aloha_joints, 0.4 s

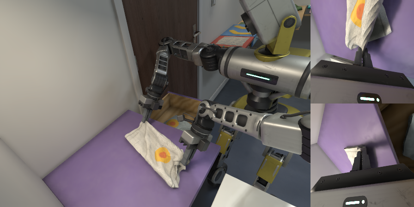R joints 67 96 -82 137 -128 59 -30, 376 -364 183, 54 -7 -84, -83 11 -55, 3. L joints 99 3 -108 107 60 -77 15, 416 -68 182, 54 -7 -84, -83 11 -54, 4. Torso joints 338. Base. Camera 683 194 719, -46 -67 -58, -75 64 -15
[1.727, 0.046, -1.883, 1.876, 1.046, -1.336, 0.264, 0.04, 1.175, 1.683, -1.427, 2.384, -2.227, 1.022, -0.526, 0.03, 0.338, 0.000, 0.000, 0.000]

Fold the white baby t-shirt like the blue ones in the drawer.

[1.720, 0.019, -1.929, 1.923, 0.977, -1.348, 0.354, 0.00, 1.125, 1.722, -1.497, 2.432, -2.399, 0.953, -0.419, 0.00, 0.337, 0.000, 0.000, 0.000]
